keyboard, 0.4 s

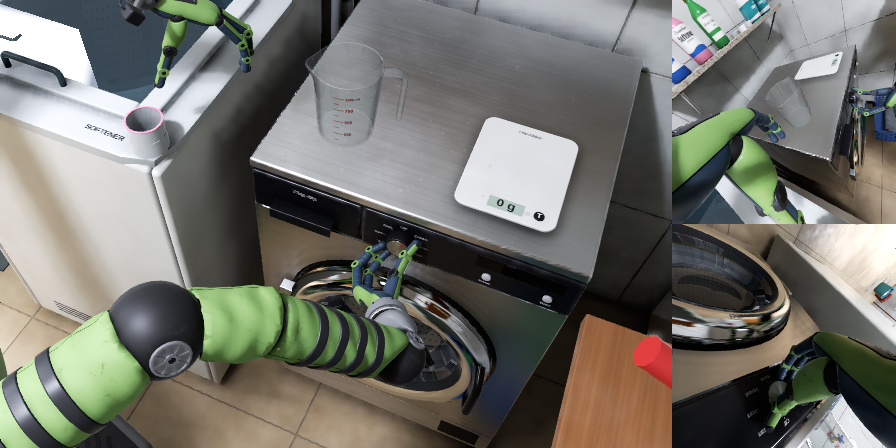R 128 936 649, 40 -1 92, -72 62 32, 49, tips 16 7 146, 23 70 143, 6 72 143. L -196 703 826, 0 100 0, -93 0 -37, 118, tips 15 27 141, 23 -110 144, 6 -110 144. Camera 1712, 2 80 60, 100 -2 0

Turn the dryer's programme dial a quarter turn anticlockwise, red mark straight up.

R> k5 l11 x1 thumb 1 -6 -1 index 0 2 0
